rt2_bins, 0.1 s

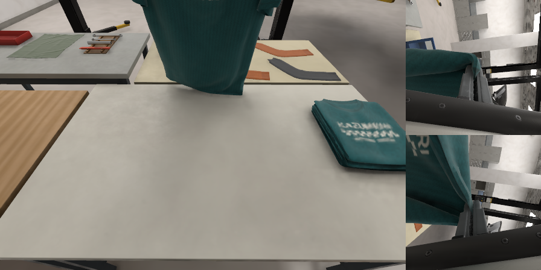R 779 -177 1394, 97 16 -16, 10 35 93, 2. L 781 177 1395, 99 16 -5, 10 -34 93, 3. Base. Head 0 48. Camera 119 0 1355, 67 0 -74, 0 -100 0

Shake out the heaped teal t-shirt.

0 120 128 91 128 149 128 252 120 128 91 128 148 130 255 128 128 128 128 128
